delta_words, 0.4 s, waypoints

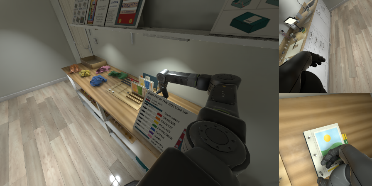R 148 513 569, -51 86 7, 85 52 -9, 28, tips 15 25 124, 24 68 125, 6 69 125, -10 41 66, -22 39 59. L -473 275 -139, 0 100 0, 96 0 -29, 96, tips 15 12 123, 21 -106 124, 4 -106 125, -13 -107 122, -28 -104 102. Base. Head -43 39. Camera 619, 0 62 78, 100 0 0

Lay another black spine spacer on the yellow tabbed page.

R left 150 up 14 away 20 tipaway 5 ccw 23 tipright 10 open 1t500500500i500500500m500500500r500500500l500500499 L left 1 B500500500 E501500
